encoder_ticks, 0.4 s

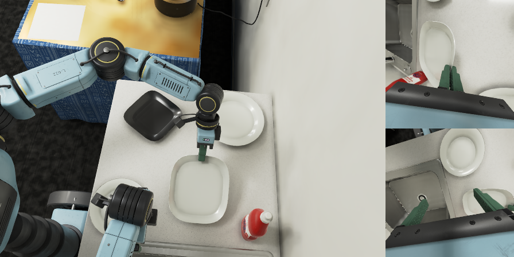R joints 100 10 -84 88 -81 98 -101, 422 18 1120, 0 0 -100, 0 100 0, 110. L joints 95 40 -104 61 127 -74 14, 574 254 1021, 0 -48 -88, -1 88 -48, 4. Torso joints 325. Camera 505 -106 1924, 3 45 -89, 99 7 7
3182,2160,1096,3048,1130,3165,901,110,3129,2505,860,2738,3495,1208,2206,4,325

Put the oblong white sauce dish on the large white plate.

3182,2160,1096,3049,1130,3165,902,110,3126,2553,874,2752,3503,1230,2239,0,325
